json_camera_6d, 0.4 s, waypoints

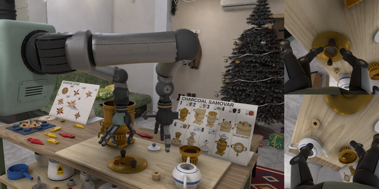R 96 204 1044, 1 98 18, -9 -17 98, 103, tips 0 -62 146, 23 102 129, 0 59 147, -23 101 130. L -91 226 1161, 3 100 9, 89 -6 45, 44, tips 0 32 145, 23 -102 129, 0 -30 146, -23 -102 129. Base. Camera 536, 1 -98 -19
{"right": {"position": [0.096, 0.204, 1.044], "rotation": [-0.996, 0.030, -0.089, -0.093, -0.175, 0.980], "gripper": 0.103, "thumb": [0.000, -0.062, 0.146], "index": [0.023, 0.102, 0.129], "middle": [0.000, 0.059, 0.147], "ring": [-0.023, 0.101, 0.130]}, "left": {"position": [-0.091, 0.226, 1.161], "rotation": [-0.457, -0.069, 0.887, 0.889, -0.064, 0.454], "gripper": 0.044, "thumb": [0.000, 0.032, 0.145], "index": [0.023, -0.102, 0.129], "middle": [0.000, -0.030, 0.146], "ring": [-0.023, -0.102, 0.129]}, "base": [0.000, 0.000, 0.000]}

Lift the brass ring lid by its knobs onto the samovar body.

{"right": {"position": [0.046, 0.221, 1.045], "rotation": [-0.652, 0.183, -0.736, -0.758, -0.122, 0.641], "gripper": 0.077, "thumb": [0.000, -0.052, 0.145], "index": [0.023, 0.102, 0.129], "middle": [0.000, 0.041, 0.146], "ring": [-0.023, 0.103, 0.130]}, "left": {"position": [-0.091, 0.226, 1.161], "rotation": [-0.457, -0.069, 0.887, 0.889, -0.064, 0.453], "gripper": 0.044, "thumb": [0.000, 0.031, 0.145], "index": [0.023, -0.102, 0.130], "middle": [0.000, -0.030, 0.146], "ring": [-0.023, -0.102, 0.130]}, "base": [0.000, 0.000, 0.000]}
